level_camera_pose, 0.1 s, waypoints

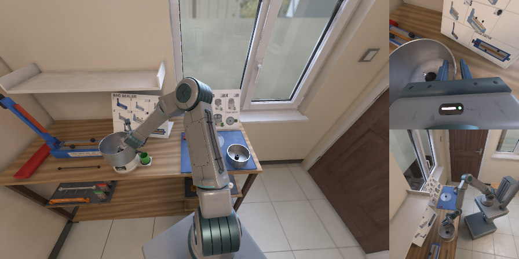R -367 599 582, -46 61 64, 82 1 57, 28. Base. Head -31 43. Camera 1587, 0 68 74, 100 0 0
R408650396454561564582501557028 B500500500 E500500

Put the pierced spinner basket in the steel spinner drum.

R410642395454562564582502557028 E501500
